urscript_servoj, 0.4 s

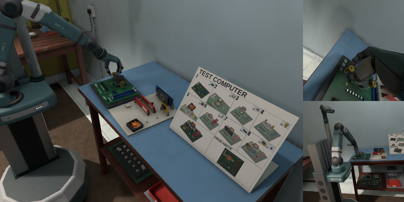R joints -80 18 114 10 2, 138 537 67, -2 1 -100, 20 98 0, 26, tips 15 26 124, 21 67 125, 4 67 125. Torso joints 491. Base. Camera 1206 -11 735, -64 49 -59, 61 79 0
servoj([-1.3958, 0.3201, 1.9966, 0.1763, 0.0354])
rq_move(186)
set_thumb([0.015, 0.026, 0.124])
set_index([0.021, 0.067, 0.125])
set_middle([0.004, 0.067, 0.125])
set_torso([0.491])
set_base([0.000, 0.000, 0.0000])

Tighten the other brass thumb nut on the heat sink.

servoj([-1.4371, 0.3007, 2.0534, 0.0597, -0.5572])
rq_move(192)
set_thumb([0.015, 0.029, 0.124])
set_index([0.021, 0.065, 0.125])
set_middle([0.004, 0.065, 0.125])
set_base([0.000, 0.000, 0.0004])
